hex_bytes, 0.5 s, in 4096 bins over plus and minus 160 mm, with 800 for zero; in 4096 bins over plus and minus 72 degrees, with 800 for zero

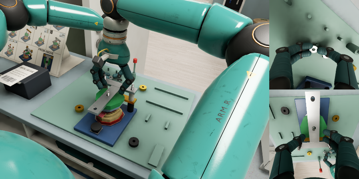R -39 335 460, -3 100 2, -92 -4 40, 47, tips 0 -33 145, 12 32 147, -12 32 147. L -63 453 680, 2 100 1, 100 -2 8, 11, tips 0 15 129, 12 -11 130, -12 -14 131. Base. Camera 467, 5 60 80, 100 -8 0

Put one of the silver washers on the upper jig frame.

6213FD68480B80D3649F7800800800800800800800800800800800800800800800F0B80080D813800800800800800800800800800
